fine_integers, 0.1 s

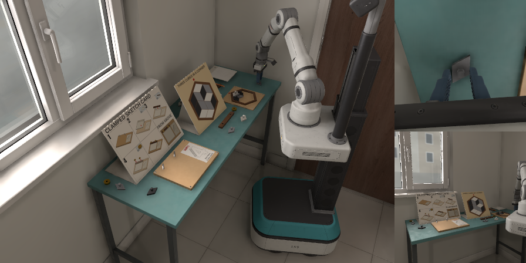R 264 -543 32, 0 1 -100, 39 92 1, 30. Base. Camera 413 1506 1231, 10 -77 -63, -99 -12 -1
26366,-54308,3175,-6248,-30752,-94,2970,0,0,0

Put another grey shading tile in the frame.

26356,-54210,2456,-6246,-30767,-65,38,2,-1,0
